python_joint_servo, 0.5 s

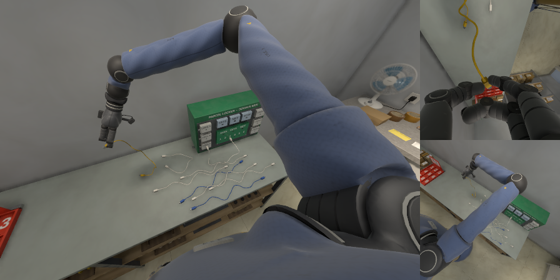R joints 104 15 -108 96 -41 24 8, 724 232 433, -17 54 -83, -97 6 24, 0, tips 0 -22 167, 15 5 174, -15 -25 119. Torso joints 931. Base. Head -24 47. Camera 132 -36 926, 62 -27 -73, -40 -92 0
arm.servo_j([1.810, 0.268, -1.885, 1.678, -0.715, 0.426, 0.147])
arm.gripper.move(0.000)
arm.move_thumb(0.000, -0.022, 0.167)
arm.move_index(0.015, 0.005, 0.174)
arm.move_middle(-0.015, -0.025, 0.119)
torso.move(0.931)
base.move(0.000, 0.000, 0.000)
head.move(-0.412, 0.819)

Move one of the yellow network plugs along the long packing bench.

arm.servo_j([1.703, 0.135, -1.953, 1.568, -0.638, 0.506, -0.005])
arm.move_thumb(0.000, -0.014, 0.163)
arm.move_index(0.015, -0.005, 0.169)
